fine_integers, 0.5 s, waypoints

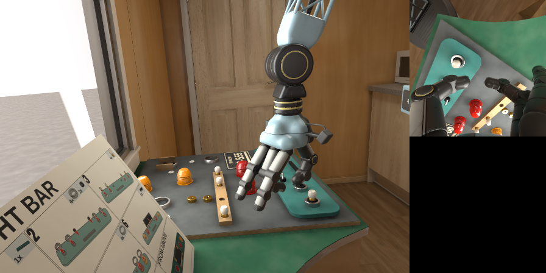R 519 213 79, 0 1 -100, 72 69 1, 29, tips 0 -28 157, 30 117 163, 0 24 160, -30 118 163. Base. Camera 549 847 381, 24 -94 -26, -97 -22 -9
51896,21262,7940,12279,28912,94,2851,0,-2764,15748,3034,11660,16313,0,2417,16005,-3034,11781,16280,0,0,0

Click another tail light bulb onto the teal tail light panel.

63157,24958,7994,12242,28858,472,3050,0,-2824,15773,3034,12423,15706,0,2491,15998,-3034,12385,15782,39,0,6
